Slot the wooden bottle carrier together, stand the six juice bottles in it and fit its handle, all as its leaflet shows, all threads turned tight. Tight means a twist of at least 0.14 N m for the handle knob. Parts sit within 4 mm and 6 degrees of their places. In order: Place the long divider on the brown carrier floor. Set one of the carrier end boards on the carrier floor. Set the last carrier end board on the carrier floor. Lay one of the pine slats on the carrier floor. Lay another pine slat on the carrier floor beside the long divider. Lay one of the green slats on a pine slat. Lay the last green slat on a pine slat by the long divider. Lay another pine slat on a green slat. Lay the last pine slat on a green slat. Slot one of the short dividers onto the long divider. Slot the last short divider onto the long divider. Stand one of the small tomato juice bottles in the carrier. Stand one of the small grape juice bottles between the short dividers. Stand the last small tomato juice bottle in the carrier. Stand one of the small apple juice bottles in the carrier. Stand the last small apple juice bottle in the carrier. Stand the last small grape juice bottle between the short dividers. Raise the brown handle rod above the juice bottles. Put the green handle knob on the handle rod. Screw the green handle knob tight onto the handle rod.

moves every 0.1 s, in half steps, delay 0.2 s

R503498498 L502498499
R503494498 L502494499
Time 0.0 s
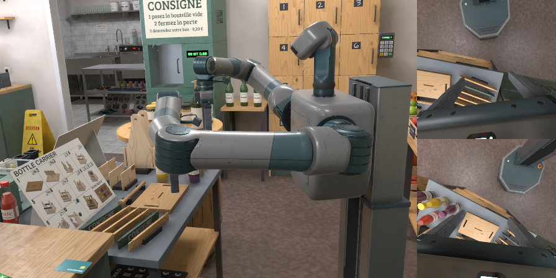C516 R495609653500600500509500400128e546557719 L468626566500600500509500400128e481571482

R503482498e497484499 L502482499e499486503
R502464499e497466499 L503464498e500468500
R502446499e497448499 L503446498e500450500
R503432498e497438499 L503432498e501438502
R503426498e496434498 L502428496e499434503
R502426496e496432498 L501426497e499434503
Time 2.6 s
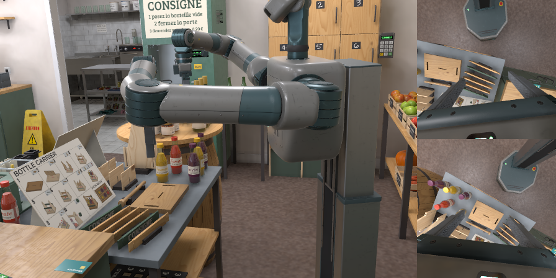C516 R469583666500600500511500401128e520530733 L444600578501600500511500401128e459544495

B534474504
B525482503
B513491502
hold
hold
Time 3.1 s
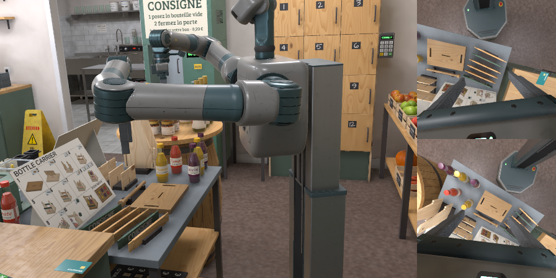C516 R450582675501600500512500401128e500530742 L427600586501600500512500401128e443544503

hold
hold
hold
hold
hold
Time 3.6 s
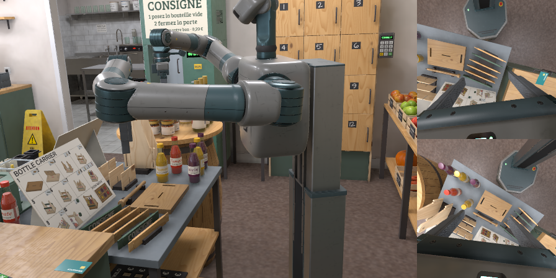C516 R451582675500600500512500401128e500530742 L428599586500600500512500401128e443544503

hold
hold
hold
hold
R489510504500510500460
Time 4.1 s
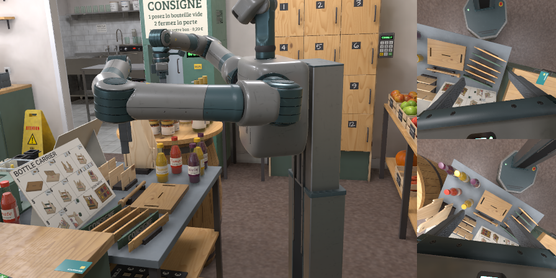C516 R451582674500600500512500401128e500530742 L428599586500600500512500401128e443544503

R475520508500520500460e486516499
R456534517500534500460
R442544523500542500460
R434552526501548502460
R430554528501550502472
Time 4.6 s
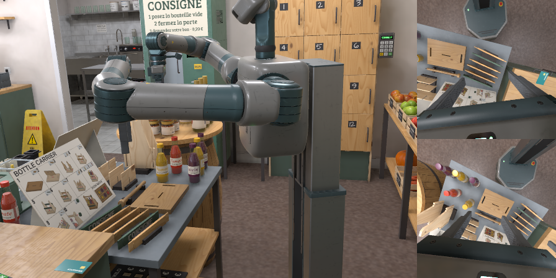C516 R446587677501600500498500400068e498532742 L428599586500600500512500401128e443544503

R430556528501552502500
R428556527501552502500
R428556527501552502500
R428556527501552502500e465512488
R429556529501554502500e462522488
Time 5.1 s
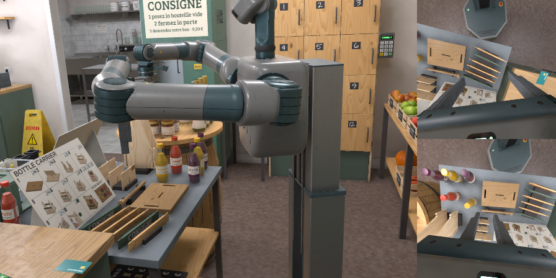C516 R431598683501600500464500407040e493534740 L428599586500600500512500401128e443544503

R429554529499554503500
R429554529501552502500
R428554527502552503500
R428554527502552503500
R428556527502552503500
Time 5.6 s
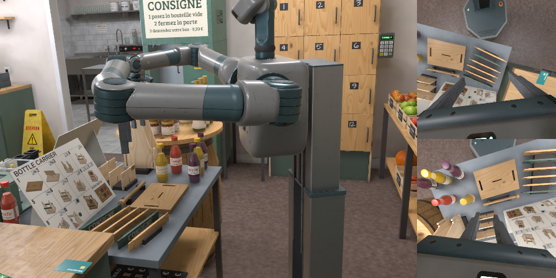C516 R417609689501600500433501426040e486537737 L428599586500600500512500401128e443544503

R428556527499552503500
R429556529501552502500
R429556529501552502500
R429554529501552502500
R429554526501552502500e442512462
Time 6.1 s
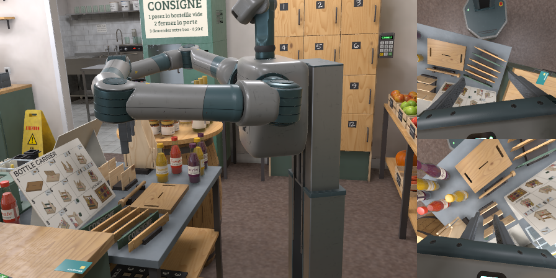C516 R402621694501600500411501454040e477538732 L428599586500600500512500401128e443544503

R429554526501552502500e440514459
R429554526502552503500e438514455
R429554529502552503500
R429554529500552504500
R429556529501552502500
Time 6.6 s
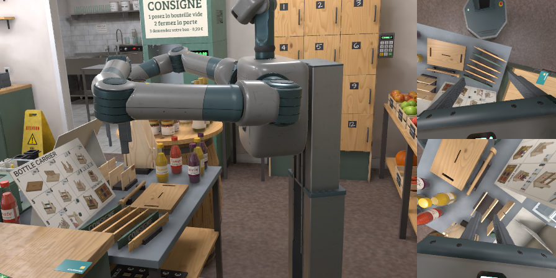C516 R388632700501600500401501488040e466541725 L428599586500600500512500401128e443544503

R428556527501552502500
R431554525501550502500
R446554518501540502500
R465550512500526504500
R485536507
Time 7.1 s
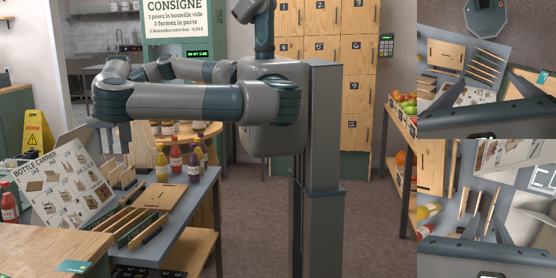C516 R374644706501600500403501522040e454548715 L427599586500600500512500401128e443544503

hold
R500504500501502502500
hold
hold
hold
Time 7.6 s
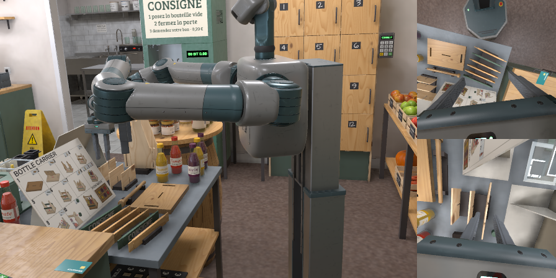C516 R371649707500600500404500528040e452551713 L428599586500600500512500401128e443544503

R503498498
hold
R505496497
R507494496
hold
hold
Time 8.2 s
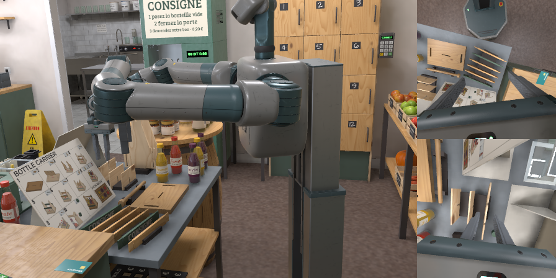C516 R371649706500600500404500528040e452551713 L428599586500600500512500401128e443544503

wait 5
R502508499
R502524499
R502544499
R503558498
R502562499500500500500
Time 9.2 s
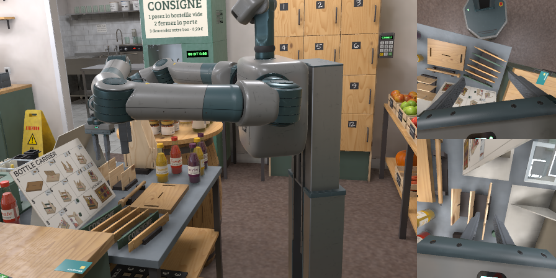C516 R372651706500600500404500528040e452553712 L428599586500600500512500401128e443544503

R503560498
R503546498
R503532498
hold
R502506499
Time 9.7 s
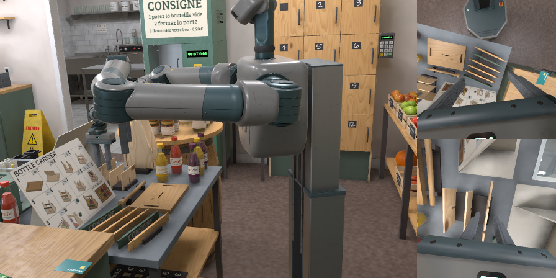C516 R372663706500600500404500528040e450560710 L427599586500600500512500401128e443544503

hold
hold
hold
R503496498500500500460
hold
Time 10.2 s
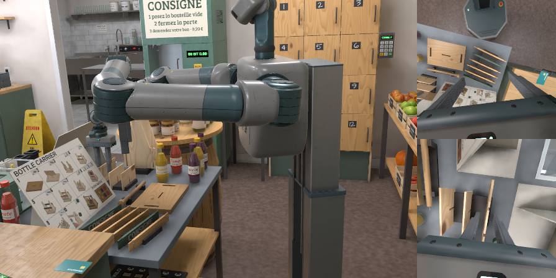C516 R371664706500600500404500528040e450561710 L428599586500600500512500401128e443544503

hold
hold
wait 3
R503484498e493494492
R504466500e496482498
R507440503
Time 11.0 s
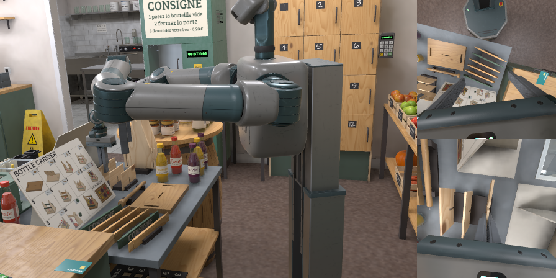C516 R372664706500600500404500528004e450560710 L428599586500600500512500401128e443544503

R513418511
R527394519
R544380523
R568384504499498498500
R591400476e575454567
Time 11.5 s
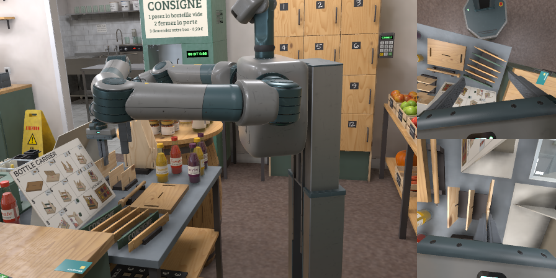C516 R374651708500600500404500528004e455550716 L427599586500600500512500401128e443544503

R606426443e578472565
R615450419500498500500e571482556
R617470404
R618484397499498498500
R617498392
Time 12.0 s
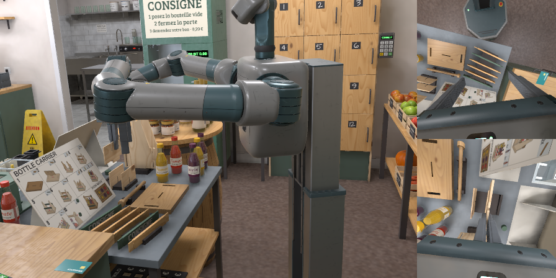C516 R391635702499600500404499527004e471543729 L428599586500600500512500401128e443544503

R615510392498498497500
R612522391499498498500
R609532390499498498500e497502499
R609540390499498498500
R607544391e475518485
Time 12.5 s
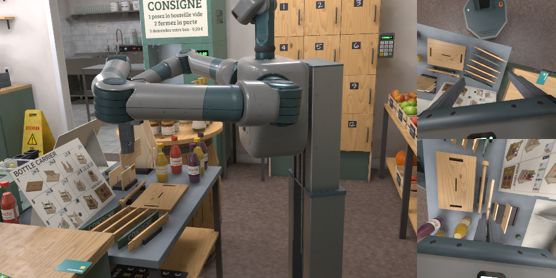C516 R413636681499600500403499526004e476544733 L428599586500600500512500401128e443544503

R609548398499496498500e472532484
R608554405
R598564423
R582572442
R553568464
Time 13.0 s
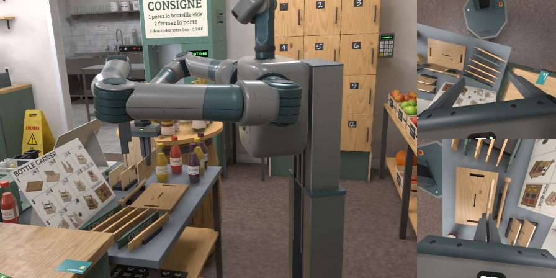C516 R433646661500600501403500524004e471548730 L428599586500600500512500401128e443544503

R530556480
R514536492
hold
hold
hold
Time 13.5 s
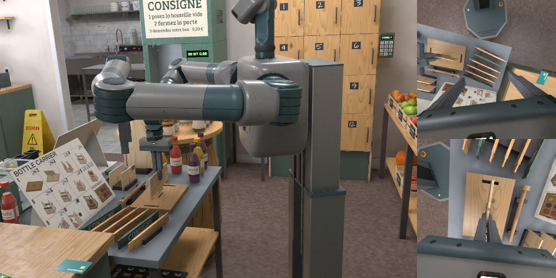C516 R442658656500600500403500524004e468554728 L427599586500600500512500401128e443544503

hold
hold
hold
R499498498
hold
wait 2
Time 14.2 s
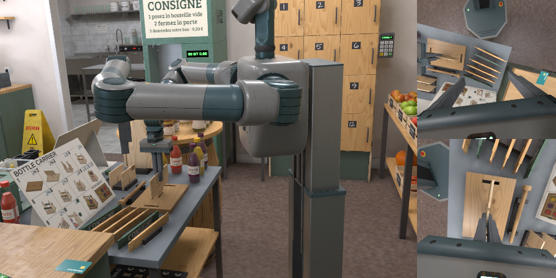C516 R442658656500600500403500524004e468554728 L428599586500600500512500401128e443544503

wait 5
R503502498500498500500
R504506500
R504510500
R502512499
R502514499
R502514499
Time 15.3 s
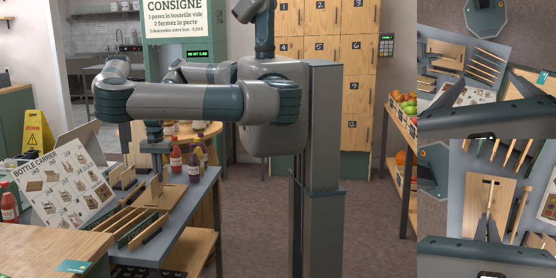C516 R442659656500600500403500523004e468555728 L428599586500600500512500401128e443544503

R502514499
R502512499
R502512499
R502512499
R502512499
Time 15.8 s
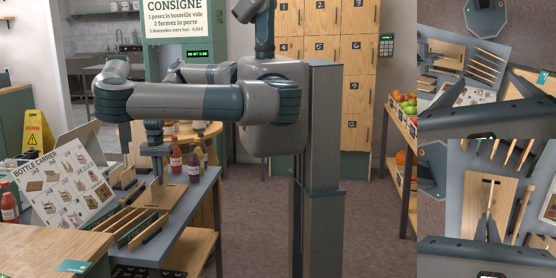C516 R442663656500600500403500523004e467557727 L428599586500600500512500401128e443544503

hold
hold
R502498499
hold
hold
hold
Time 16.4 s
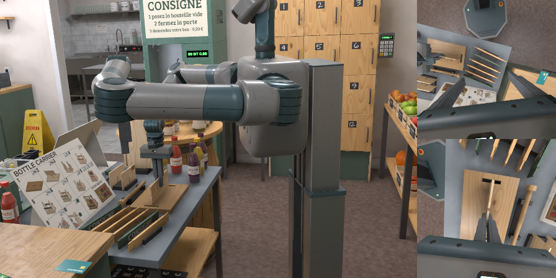C516 R442664656500600500403500523004e467557727 L428599586500600500512500401128e443544503

hold
hold
R502498499500500500526
hold
hold
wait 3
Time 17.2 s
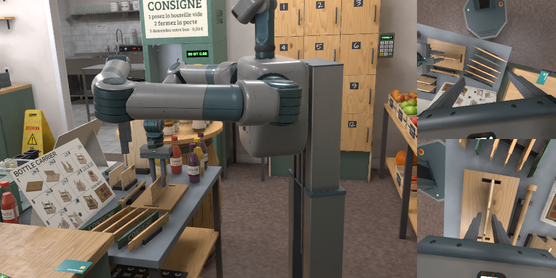C516 R442664656501600500403501523030e467557727 L428599586500600500512500401128e443544503

R502480496 L502494473
R503462498 L501492443
R502436499 L500486407
R502420503501504502520 L501484381
R491408524501516502500 L501482366
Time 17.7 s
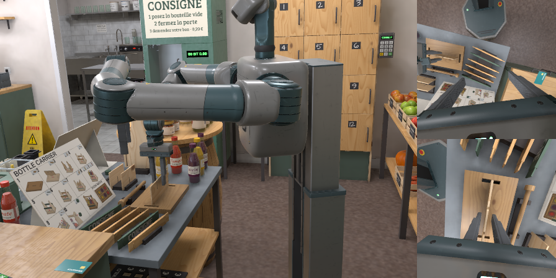C516 R442660656500600500403501523030e468556728 L427599580500600500512500401128e445544497

R484404547500530500500 L500480360
R476404568500542500500e569466545 L500480360e554482384
R471406580500548500500e572470543 L499480363e560468390
R470408586500550500500 L500482376e558472402
R470408586500552500500 L503486396e550484421
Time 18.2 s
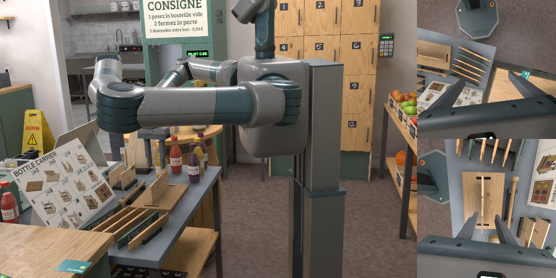C516 R438642665499600500409500541050e480549735 L427595553500600500512500401128e454542474

R469408584500552500500 L503490431
R469408584502552499500 L501494462
R468412587502552499500
R467412589502552499500
R467416589500552500500
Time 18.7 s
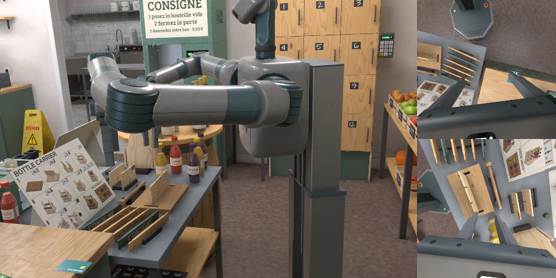C516 R431624682500600499429500570050e492547742 L427593540500600500512500401128e461540463

R467420589500552500500
R465428593500552500500
R464434599502552499500
R461442603503552501500
R460448605503552501500e499486498
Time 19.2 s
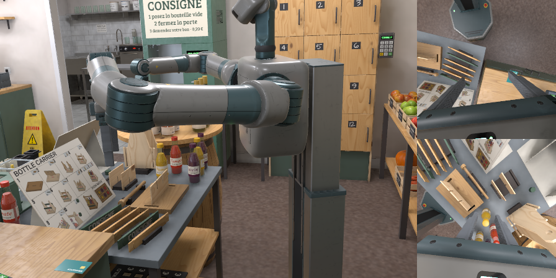C516 R424609701500600499458501591050e498547744 L427593539500600500512500401128e461539463

R460454608503552501500
R459460611503552501500
R458464613503552501500
R457466615503552501500
R457468615503552501500
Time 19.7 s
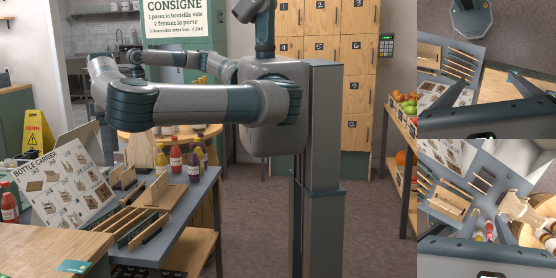C516 R416601722500600499492501600050e498545744 L427593540500600500512500401128e461539463

R457472612503548501500
R468490587503538501500
R479508559503526501500
R490516529
hold
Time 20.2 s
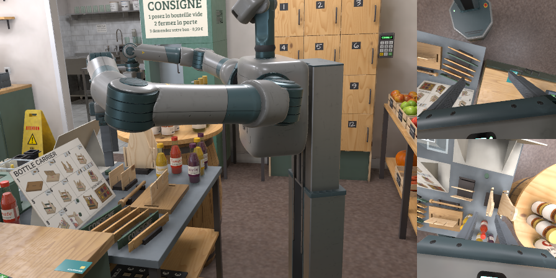C516 R408597742500600499522501597050e493543741 L426593540500600500512500401128e461539463

R499502503
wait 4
L503498498
L505498497
hold
hold
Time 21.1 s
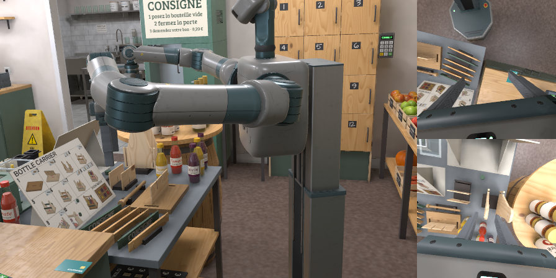C516 R407599744499600500525500597050e492543741 L427593540500600500512500401128e461539463

hold
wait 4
R502512499e493494497
R500530500500502500500
R500552500
R502568499
